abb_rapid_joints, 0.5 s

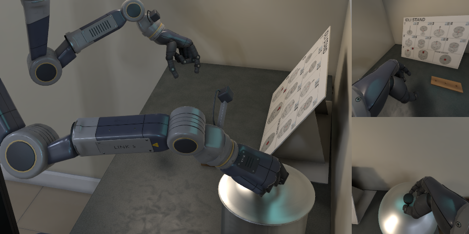R joints 19 50 -31 52 38 -50 30, 728 -171 209, 18 55 -82, 95 -31 0, 21, tips 16 22 124, 15 72 125, 6 45 64, -10 42 57, -22 42 51. L joints 14 2 18 109 22 -70 14, 469 317 171, 29 -41 -87, -82 -58 0, 34, tips 15 -13 124, 15 -80 126, 6 -44 74, -10 -40 67, -22 -39 59. Torso joints 679. Base. Camera 719 -976 884, -18 81 -55, 98 20 -3
T_ROB_R: MoveAbsJ [19.5,50.1,-30.7,52.4,38.0,-50.0,30.3], vmax, fine, tool0;
T_ROB_R: g_MoveTo 21.5;
T_ROB_R: Set_thumb [16.0,22.1,123.9];
T_ROB_R: Set_index [14.9,72.4,125.0];
T_ROB_R: Set_middle [6.4,44.7,63.8];
T_ROB_R: Set_ring [-9.8,42.3,56.5];
T_ROB_R: Set_little [-22.1,41.5,51.5];
T_ROB_L: MoveAbsJ [13.7,2.1,17.6,108.7,21.9,-69.8,13.8], vmax, fine, tool0;
T_ROB_L: g_MoveTo 33.6;
T_ROB_L: Set_thumb [15.2,-13.3,124.3];
T_ROB_L: Set_index [14.5,-79.9,125.7];
T_ROB_L: Set_middle [6.4,-43.8,74.4];
T_ROB_L: Set_ring [-9.8,-40.1,66.6];
T_ROB_L: Set_little [-21.6,-39.0,59.3];
Set_torso [678.9];
Set_base [0.0,0.0,0.0];

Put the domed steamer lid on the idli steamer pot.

T_ROB_R: MoveAbsJ [25.3,48.6,-29.9,63.2,38.1,-59.2,30.4], vmax, fine, tool0;
T_ROB_R: g_MoveTo 39.0;
T_ROB_R: Set_thumb [15.0,8.6,124.0];
T_ROB_R: Set_index [14.9,85.3,125.1];
T_ROB_R: Set_middle [6.4,43.3,73.5];
T_ROB_R: Set_ring [-9.7,39.1,64.2];
T_ROB_R: Set_little [-21.1,39.5,58.1];
T_ROB_L: MoveAbsJ [13.7,2.0,17.6,108.8,21.9,-69.8,13.8], vmax, fine, tool0;
T_ROB_L: g_MoveTo 34.0;
T_ROB_L: Set_thumb [15.1,-13.1,124.6];
T_ROB_L: Set_index [14.4,-79.6,125.1];
T_ROB_L: Set_middle [6.5,-43.9,73.9];
T_ROB_L: Set_ring [-9.8,-40.1,66.7];
T_ROB_L: Set_little [-20.7,-38.7,59.9];
Set_base [0.0,-0.1,0.0];
